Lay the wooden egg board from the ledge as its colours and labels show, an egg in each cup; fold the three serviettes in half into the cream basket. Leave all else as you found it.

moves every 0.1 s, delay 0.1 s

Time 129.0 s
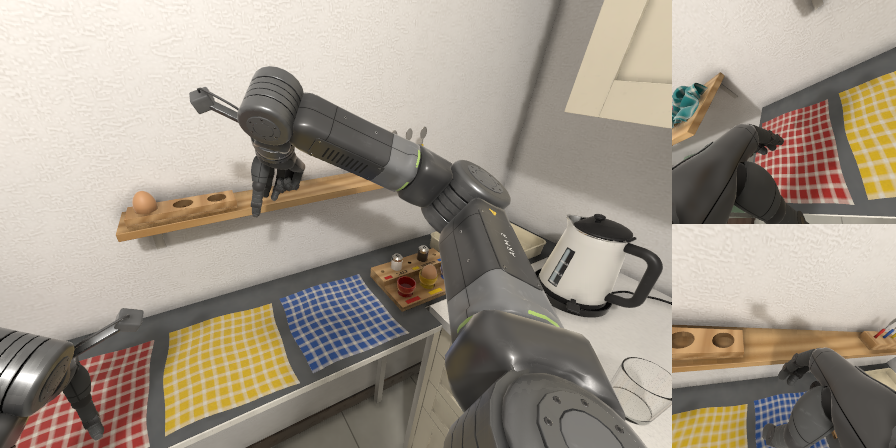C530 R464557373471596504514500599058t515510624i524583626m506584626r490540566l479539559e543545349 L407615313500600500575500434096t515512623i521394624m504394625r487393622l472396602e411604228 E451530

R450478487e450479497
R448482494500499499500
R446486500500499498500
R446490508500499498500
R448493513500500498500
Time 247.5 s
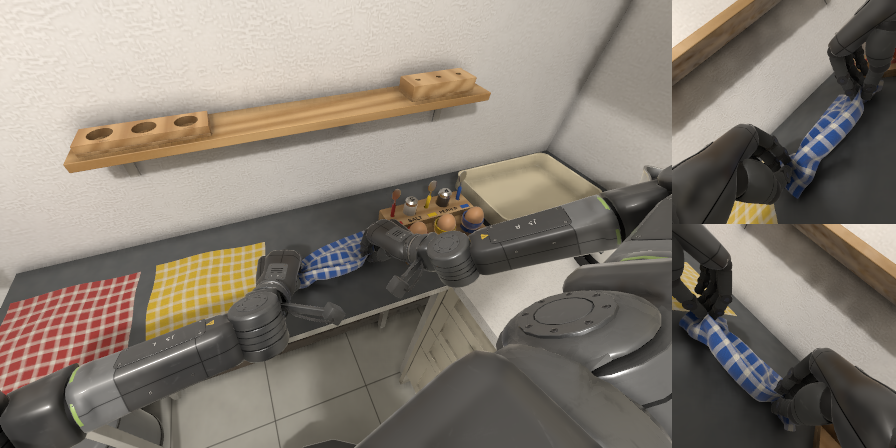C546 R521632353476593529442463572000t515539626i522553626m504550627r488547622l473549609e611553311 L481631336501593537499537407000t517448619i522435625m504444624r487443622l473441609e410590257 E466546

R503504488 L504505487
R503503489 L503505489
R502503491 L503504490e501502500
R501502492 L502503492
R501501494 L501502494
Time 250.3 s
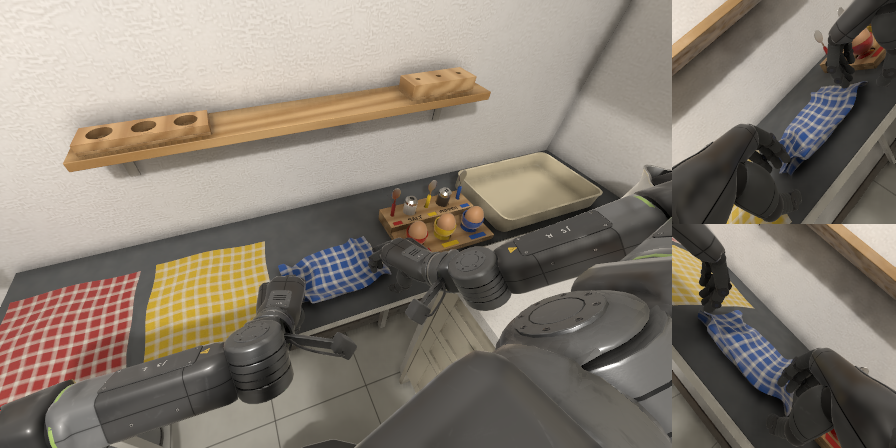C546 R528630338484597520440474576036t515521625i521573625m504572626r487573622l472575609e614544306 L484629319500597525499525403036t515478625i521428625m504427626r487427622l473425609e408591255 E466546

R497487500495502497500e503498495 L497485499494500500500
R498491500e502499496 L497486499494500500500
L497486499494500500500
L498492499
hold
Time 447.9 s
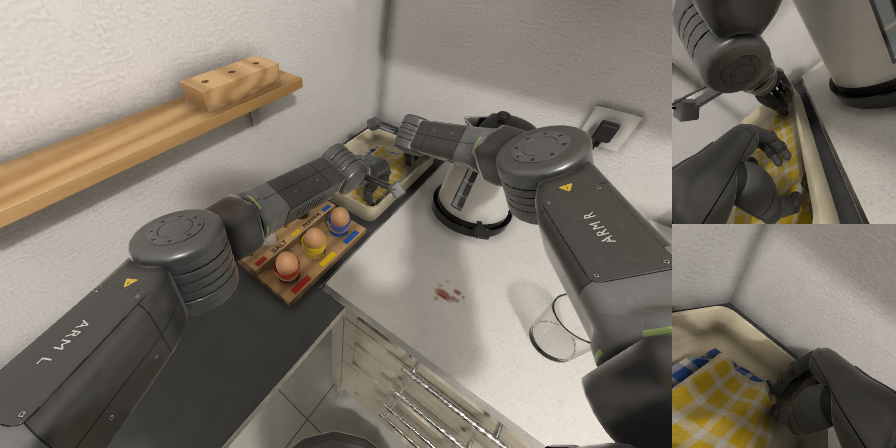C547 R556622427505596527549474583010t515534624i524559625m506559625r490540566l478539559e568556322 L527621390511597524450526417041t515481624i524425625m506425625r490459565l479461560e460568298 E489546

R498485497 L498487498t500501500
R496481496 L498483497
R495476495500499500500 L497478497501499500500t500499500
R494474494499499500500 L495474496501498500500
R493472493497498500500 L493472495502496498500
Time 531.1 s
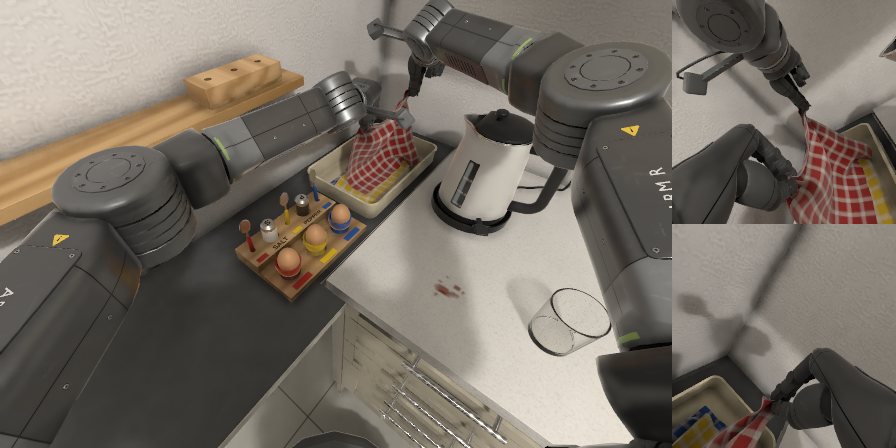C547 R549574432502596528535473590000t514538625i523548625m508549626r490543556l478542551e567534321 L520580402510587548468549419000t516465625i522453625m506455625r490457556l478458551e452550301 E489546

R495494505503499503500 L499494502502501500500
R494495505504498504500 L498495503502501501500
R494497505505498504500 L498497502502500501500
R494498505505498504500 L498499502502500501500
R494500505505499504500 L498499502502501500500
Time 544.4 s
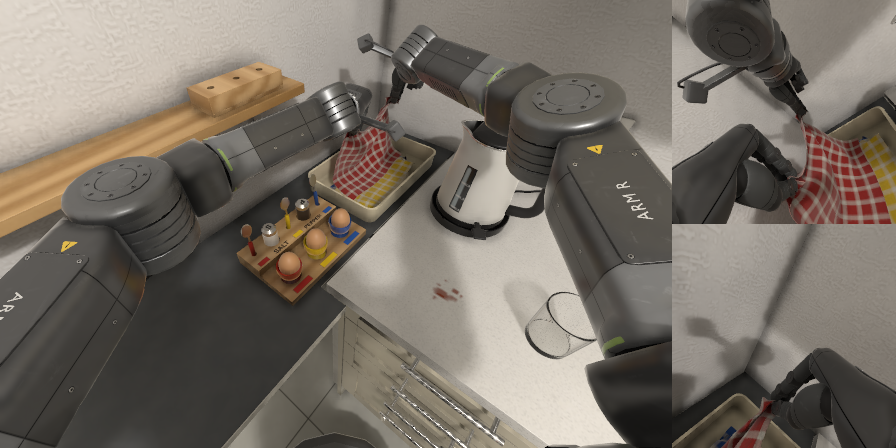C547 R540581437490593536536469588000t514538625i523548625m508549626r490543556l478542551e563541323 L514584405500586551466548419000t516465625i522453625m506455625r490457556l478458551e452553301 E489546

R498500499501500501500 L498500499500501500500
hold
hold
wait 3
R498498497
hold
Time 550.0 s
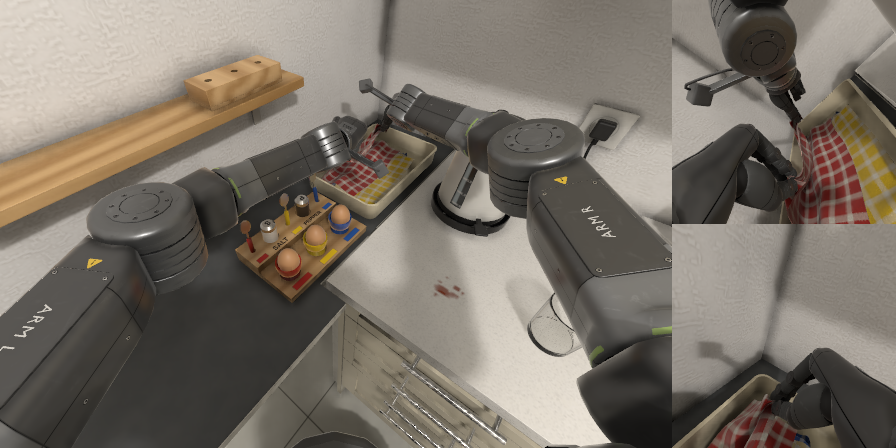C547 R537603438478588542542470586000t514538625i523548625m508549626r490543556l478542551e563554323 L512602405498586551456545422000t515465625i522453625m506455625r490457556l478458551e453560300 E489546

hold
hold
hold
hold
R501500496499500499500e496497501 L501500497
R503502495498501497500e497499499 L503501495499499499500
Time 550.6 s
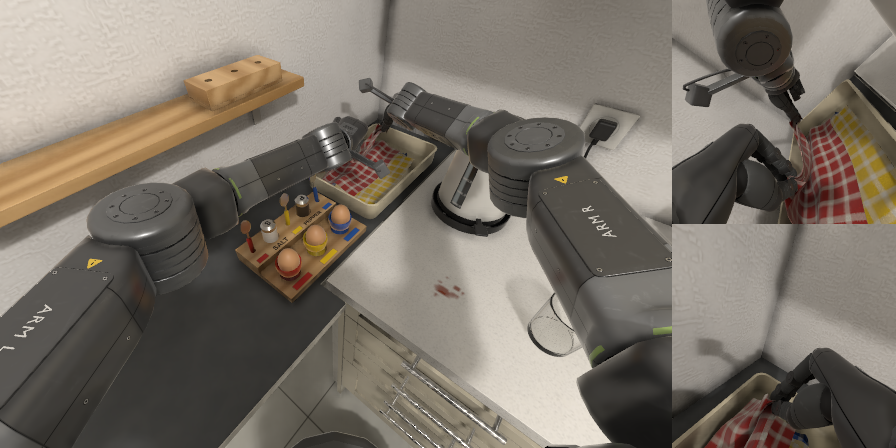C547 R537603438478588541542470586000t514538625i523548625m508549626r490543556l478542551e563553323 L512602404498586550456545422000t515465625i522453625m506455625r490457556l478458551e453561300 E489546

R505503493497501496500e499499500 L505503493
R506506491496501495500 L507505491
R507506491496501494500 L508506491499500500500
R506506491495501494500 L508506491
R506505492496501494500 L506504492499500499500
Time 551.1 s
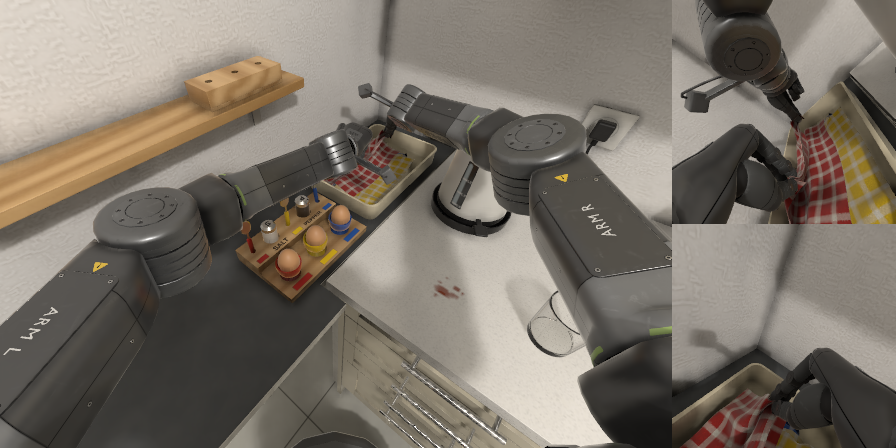C547 R540606435486592536541472587000t514538625i523548625m508549626r490543556l478542551e563553323 L516605402498587549458543421000t516465625i522453625m506455625r490457556l478458551e454562300 E489546

R505503493497500495500 L505504492499500499500
R503502495497500496500 L503502494
R502501496 L502502495499500500500
L501500497
hold
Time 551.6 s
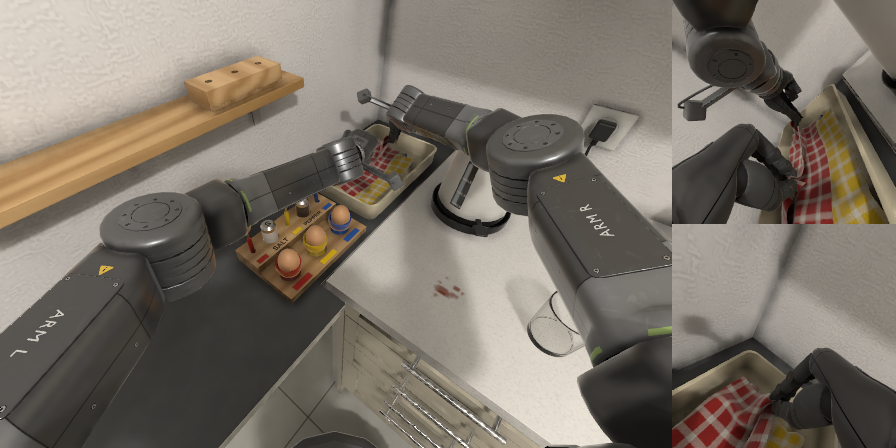C547 R542609434492595531540474588000t514538625i523548625m508549626r490543556l478542551e563553323 L519608399499588547458542420000t516465625i522453625m506455625r490457556l478458551e454563300 E489546

hold
hold
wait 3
R501499497 L499499497
R502500496 L500500495
R504500495 L502501493
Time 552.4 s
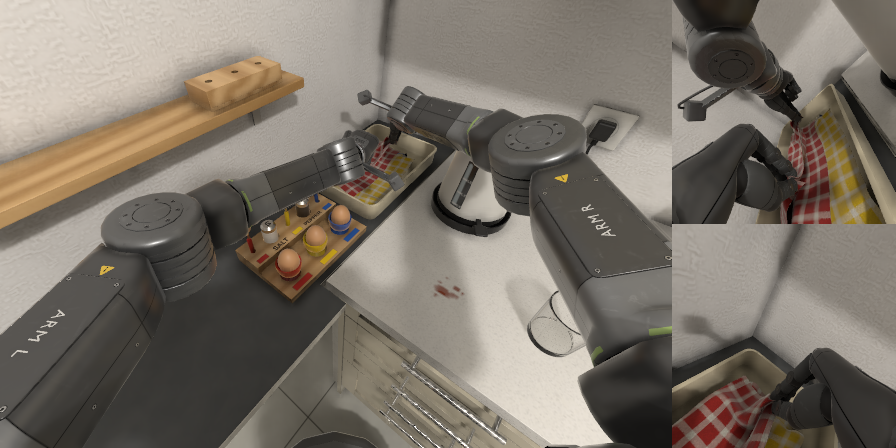C547 R543609433492595531540474588000t514538625i523548625m508549626r490543556l478542551e564553323 L519608399499588547458542420000t516465625i522453625m506455625r490457556l478458551e454563300 E489546

R504500494 L503502492
R504500494 L502502493
R502500495 L501501494e500507499
R501499497
hold
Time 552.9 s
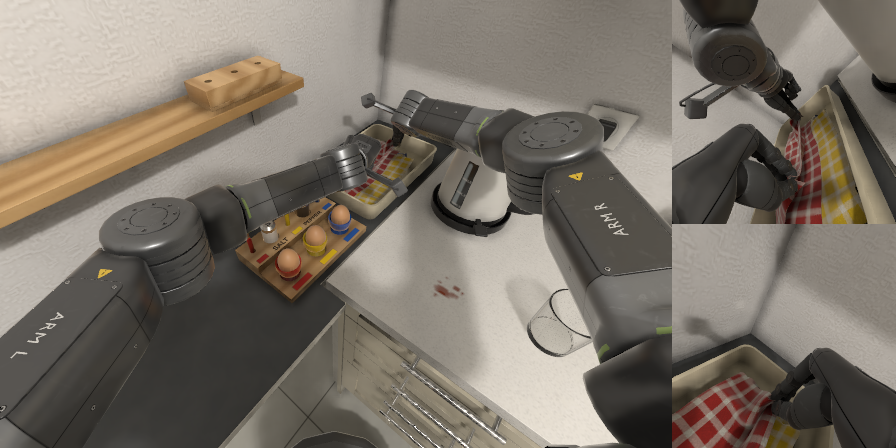C547 R545610432492595531540474588000t514538625i523548625m508549626r490543556l478542551e567552323 L520609397499588547458542420000t516465625i522453625m506455625r490457556l478458551e453566300 E489546

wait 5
R500499498
hold
hold
hold
R499500499 L499499498
R499501500 L499500498
R497504501500500499500 L499502497501501500500
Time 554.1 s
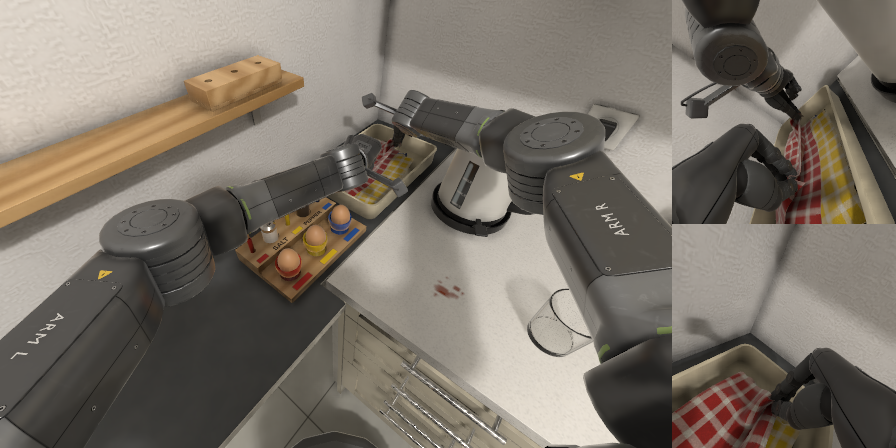C547 R545610432492595531540474588000t514538625i523548625m508549626r490543556l478542551e567552323 L520609397499588547458542420000t516465625i522453625m506455625r490457556l478458551e453566300 E489546

R497504501 L499503497
R497504500
R499502500 L498500498
R499501499
L499499497
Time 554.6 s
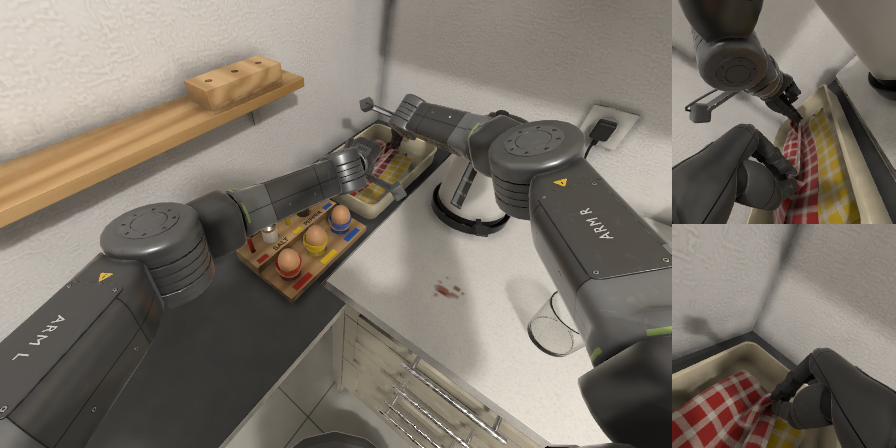C547 R544613433493595531540474588000t514538625i523548625m508549626r490543556l478542551e564555323 L520610396499588548457543421000t516465625i522452625m506455625r490457556l478458551e453567299 E489546

hold
L499499498t501479492
hold
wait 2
Rm497489494 Lm499507495
Rt502515494i500498498m498498496r500499502l500499501 Lt499489496i501503499m501498499r500501502l500501501
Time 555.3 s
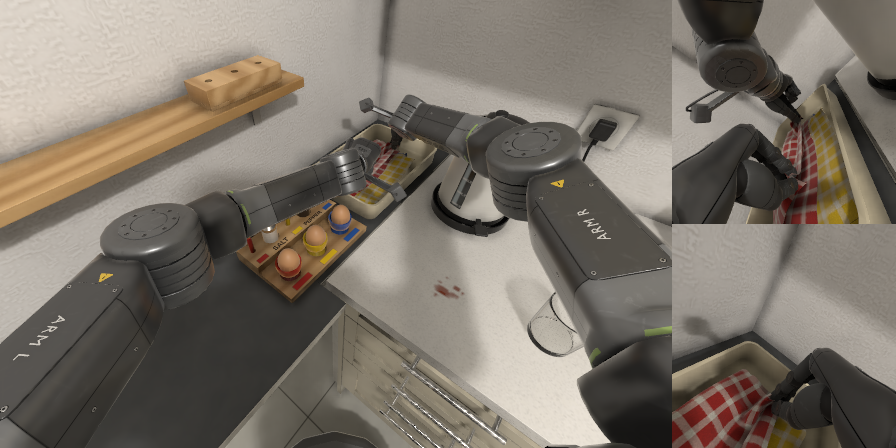C547 R544613433493595531540474588000t514538625i523548625m508549626r490543556l478542551e563555323 L520611396499588548457543420000t517464625i522451625m506455625r490457556l478458551e453567299 E489546

Rt501495498i502514501m500514499r500499503l501499503 Lt498506499i503485502m500481501r500502506l500501503
Rt501482500i501521501m500523500r500498508l501498507 Lt497518500i501475501m500474501r500501506l501503506
R499498498t500477500i500521500m500524500r500499505l501499504 Lt498522501i500477500m500477501r500501504l501502507
Rt500484501i499515500m499514500 Lt499514500i499484498m499484500r500500502
Rt500494500r500500502l500500502 Lr500500502
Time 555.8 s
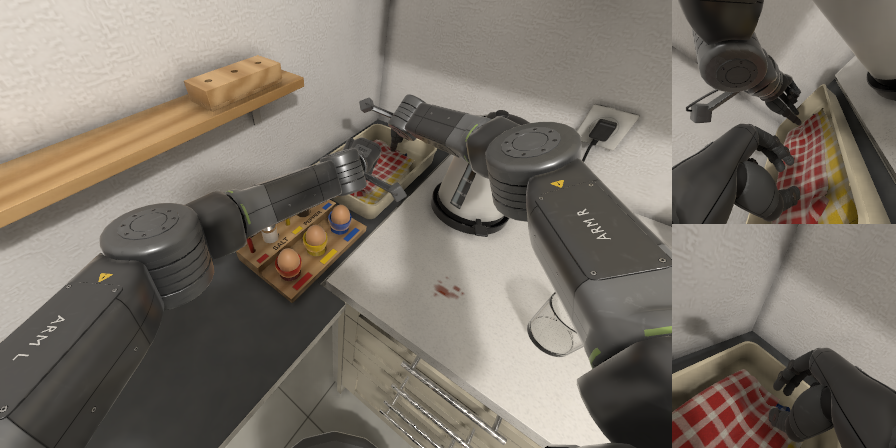C547 R544613433493595531540474588036t515521624i524570626m506573625r490541563l479540556e563555323 L520611396499588548457543420038t515481625i524427626m507429625r490459562l479461558e453567299 E489546

Lt500501500r500500502
Rr500500502 Lr500500502
Rr500500502l500500501
Lr500501501
Lr500501501
hold
Rl501499501
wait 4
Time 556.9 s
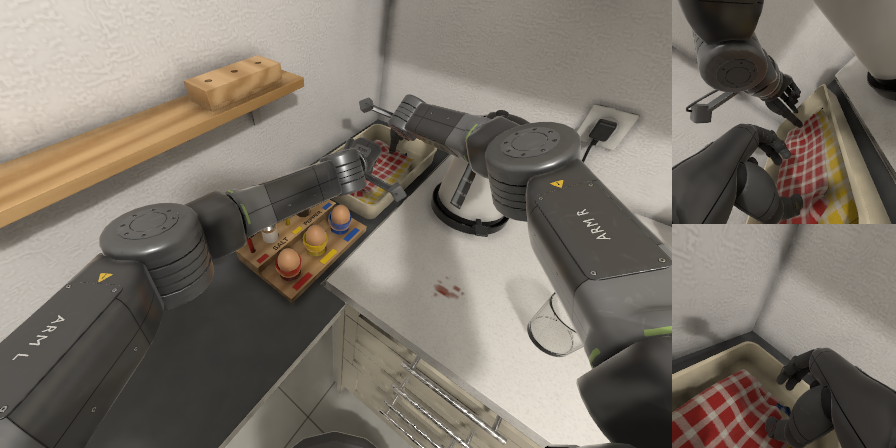C547 R544613433493595531540474588043t515518625i524575626m506576625r490540566l479539560e563555323 L520611396499588548457543420046t515484624i524422625m506423625r490460566l479461559e453567299 E489546

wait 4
R499497498 L499497498
Re500501501 Le501502501
Re503503501 Le499505503
Re507505502 Le497508504
R500497498e508506502 Le496509505
Re508506502 Le496509505
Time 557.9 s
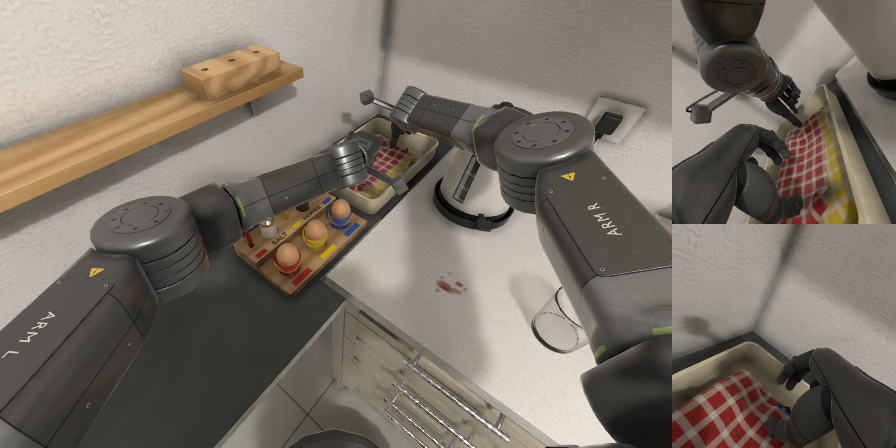C548 R545607432493595531540474588043t515518625i524575626m506576625r490540566l479539560e566551322 L520605395499588548457543420046t515484624i524422625m506423625r490460566l479461559e451564300 E489546

R499498498e506506502 Le497508505
Re504506502 L499499499e498507504
R500499498e502505502 Le500506503
Re501504501
R499498498
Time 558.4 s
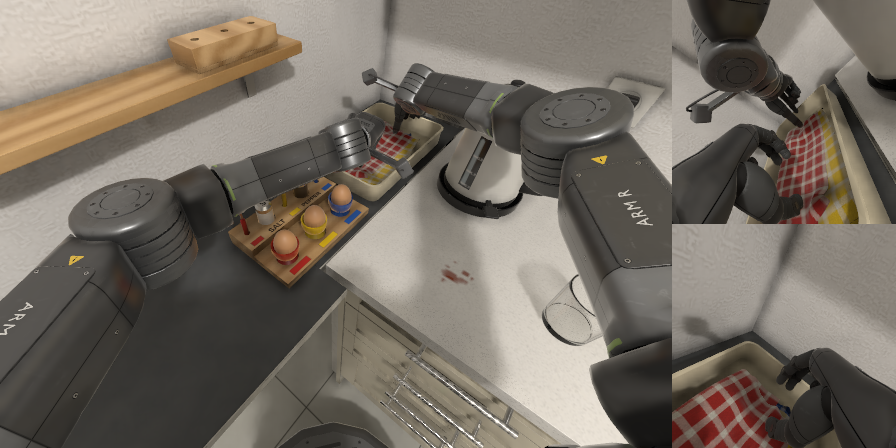C548 R545601430493595531540474588043t515518625i524575626m506576625r490540566l479539560e570546321 L521598393499588548457543420046t515484624i524422625m506423625r490460566l479461559e449561299 E489546

hold
hold
hold
Rt500501500i500498500m500499500 Lt500501500
R498500499501501501500t500507500i500493500m500494500 L501501498499501501500t500506500i500494500m500494500
R497501500503501501500t500511500m500489500 L502502499497502501500
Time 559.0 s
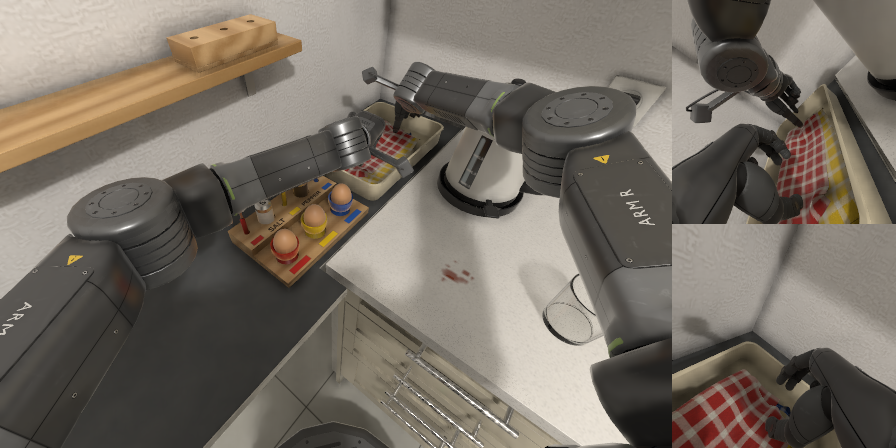C548 R545601430492595531540474588038t515520625i524572626m506574625r490540566l479539560e569546321 L521599393499588547457542420049t515485624i524421625m506421625r490460566l479461559e450561299 E489546

R496502501505501502500t500505500i500493500m500495500 L503505499495503501500
R495503501507501502500t500505500i500495500m500495500 L504507500493504502500
R495503501508502502500t500503499i500496499m500498499 L505508500492505502500
R494503501508502502500t501510497i499494498m500494498r500500498l500501498 L504507500493505502500
R494503502507501503500t500502499i500498499m500499499r501500500l500501500 L503506499494504501500
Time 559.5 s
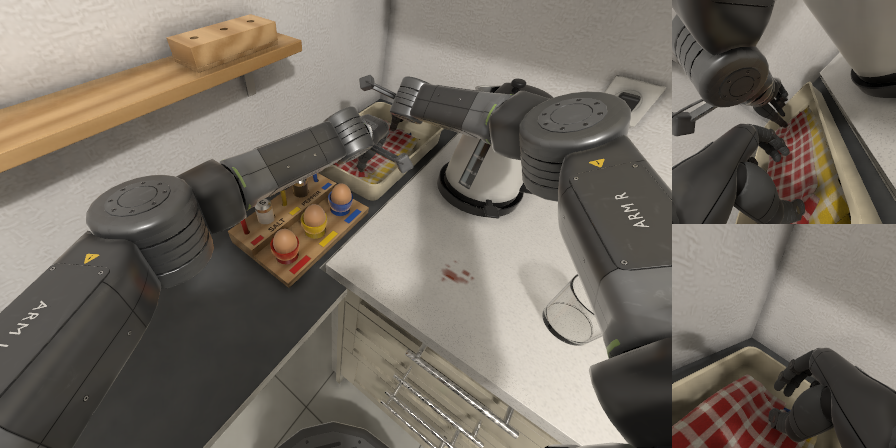C548 R543602432490590542544466583018t515531624i524563625m506564624r490540566l479539559e570548321 L523603393499593537450532420057t515489624i524417625m506417625r490460566l479461559e456560299 E489546

R494503501505501502500t500506499i500497500m500497500r500500499l500500499 L503505499495503501500
R496501500504501501500t501510498i499495499m500496499r500500497l500500497 L502503499496503501500
R498500499503501501500t501512496i499494498m500494498l501500497 L502502498497502501500
R499499499t499493502i501505501m500503501r500500502l500500502
Ri501507502r500500502l500500502
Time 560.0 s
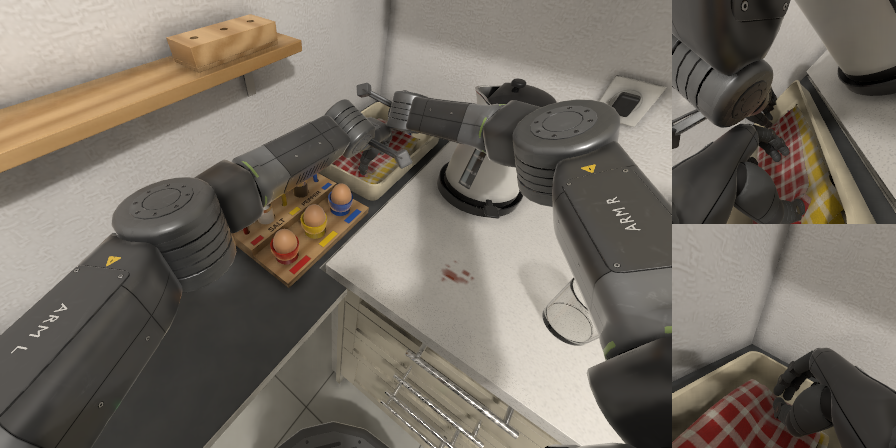C548 R541604433488587548546462580004t516540621i523558624m506560623r490540563l479539557e569550321 L525605393499595531446525420058t515489624i524417625m506417625r490460566l479461559e462560298 E489546

Rr500500502l500500502
R499499498r500500501 L498499498
hold
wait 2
L499500498
L499501498
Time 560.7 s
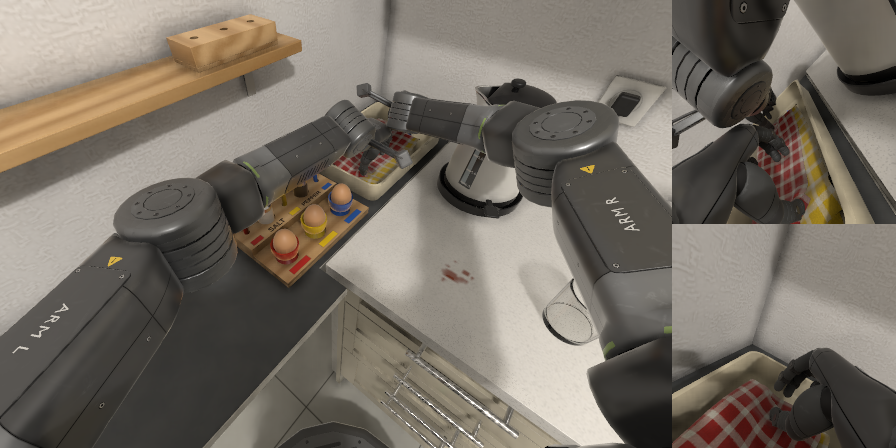C548 R541604433488587548546462580020t515530624i524564625m506564625r490540566l479539559e569550321 L524605393499595531446525420058t515489624i524417625m506417625r490460566l479461559e462560298 E489546

L499502498
L499503498500501500500
L498503497
L498503497
L498504498
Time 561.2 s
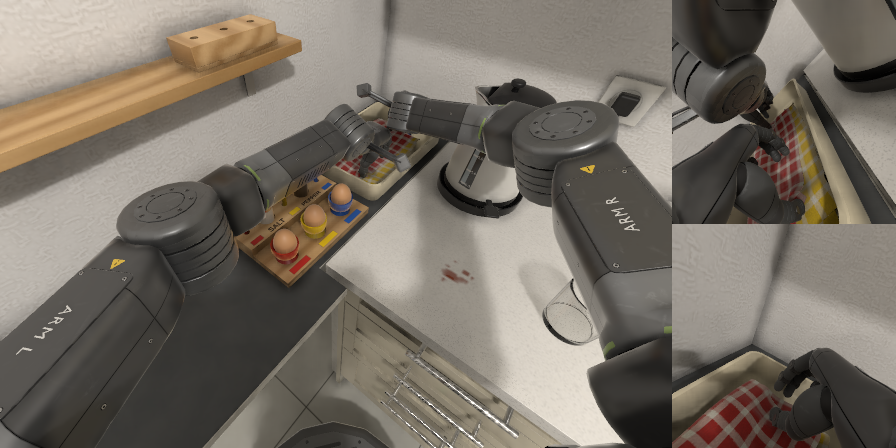C548 R541604433488587548546462580020t515530624i524564625m506564625r490540566l479539559e569550321 L524607393499595531445525420058t515489624i524417625m506417625r490460566l479461559e461561298 E489546

L499504498
L499503497
L499501497
L499498498
hold
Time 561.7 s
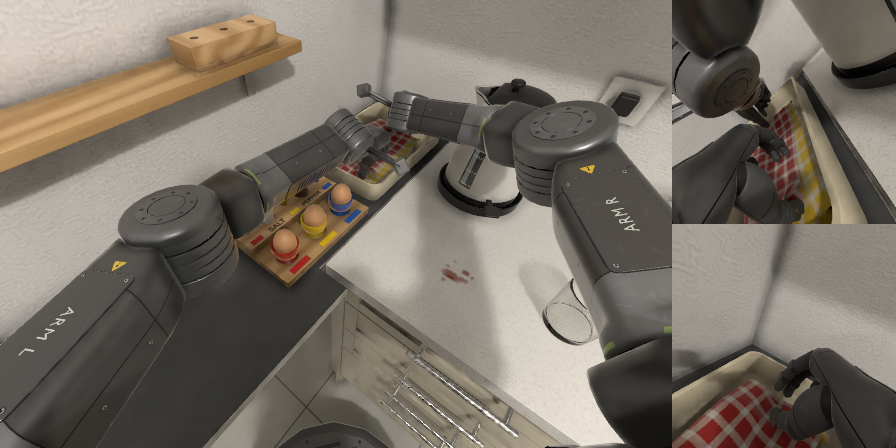C548 R541604433488587548546462580020t515530624i524564625m506564625r490540566l479539559e569550321 L524609393499595531445525420057t514489624i524417625m506417625r490460566l479461559e462562298 E489546

Lt501502500
hold
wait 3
L498499498
L497500498
L496500497499500500500
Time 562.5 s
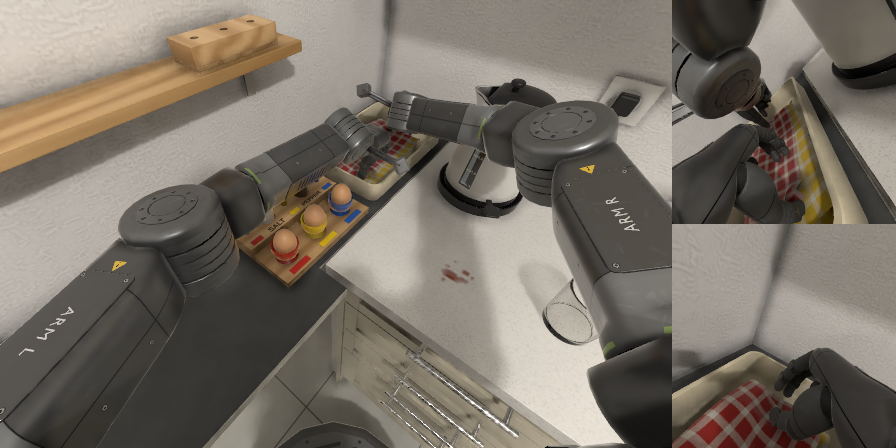C548 R541604433488587548546462580020t515530624i524564625m506564625r490540566l479539559e569550321 L524609393499595531445525420058t515490624i524417625m506417625r490460566l479461559e461562298 E489546

L496500497
L496500497499500500500
L496499497
L496499497
L496500497499500501500
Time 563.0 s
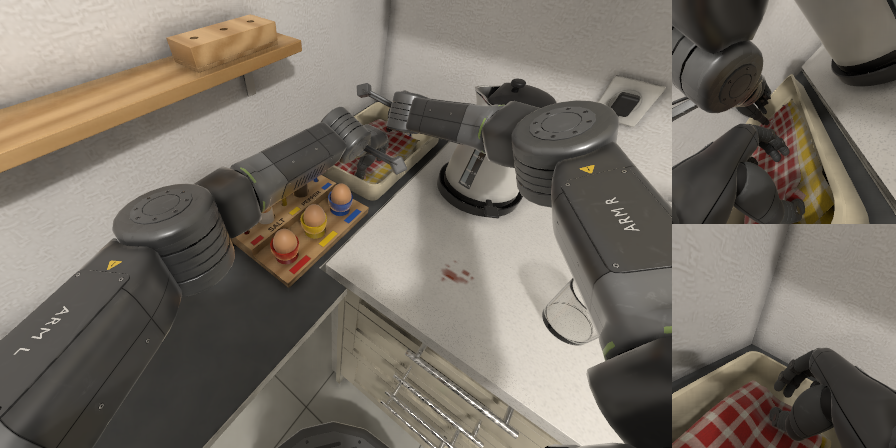C548 R541604433488587548546462580020t515530624i524564625m506564625r490540566l479539559e569550321 L523609392499596529445524420057t515489624i524417625m506417625r490460566l479461559e460562298 E489546

L495500497
L495499497
L495499497
L496499497499501500500t500502500
L496500497
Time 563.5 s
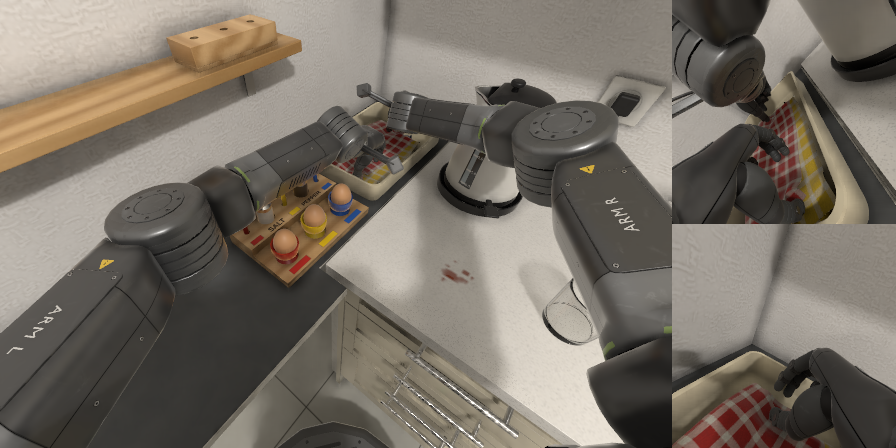C548 R541604433488587548546462580020t515530624i524564625m506564625r490540566l479539559e569550321 L521609392498596528445522420057t515489624i524417625m506417625r490460566l479461559e458562298 E489546

hold
L497499497500500500500t500503501
L497499498
hold
L498500498500500500500
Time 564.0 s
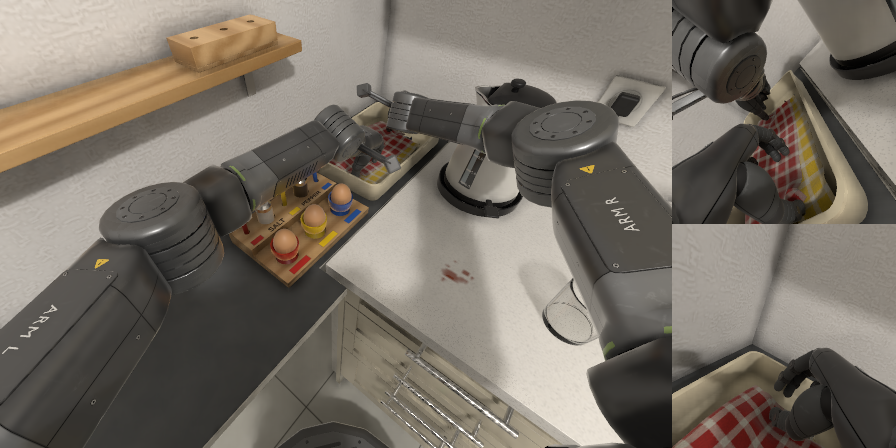C548 R541604433488587548546462580020t515530624i524564625m506564625r490540566l479539559e569550321 L520609391497596527444521420058t515490625i524417625m506417625r490460566l479461559e457562299 E489546

hold
Lt500502499
hold
Rt500505500i500495500m500496500
R499499496498500500500
R498499493496499499500t500502500i500499500m501500500
R498499491494499499500t501508498i499497499m500497499r500500499
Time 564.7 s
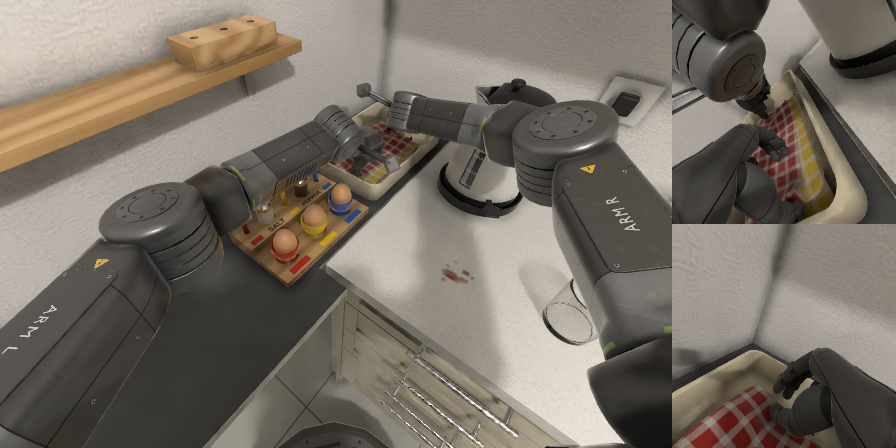C548 R541604432489588545545464582012t515534624i524560626m506561625r490540566l479539559e569549321 L520609391497596526444521420058t515490624i524417625m506417625r490460566l479461559e457562299 E489546

R498500489493499499500t500502500i500499500m500499500r499500500
R499500489492499499500t501506498i500496499m500497499r500500499l500500499 L499499499t501502500
R498500489492498498500t500497501i501500501m500500501r500500501l500500501
R498500489493498498500
R498501489493499498500i500502500
